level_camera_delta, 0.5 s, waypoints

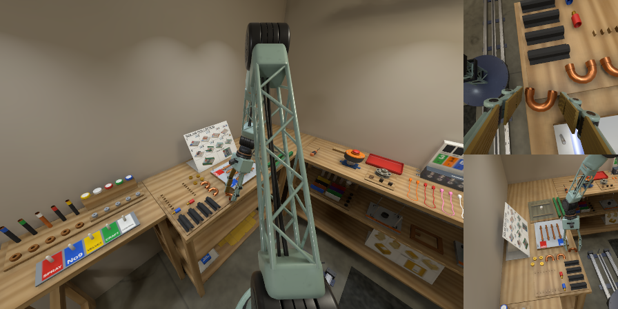R -5 714 695, -30 91 -29, -46 13 88, 81. Base. Camera 759, 0 53 85, 100 0 0

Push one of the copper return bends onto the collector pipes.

R498505499501500500460
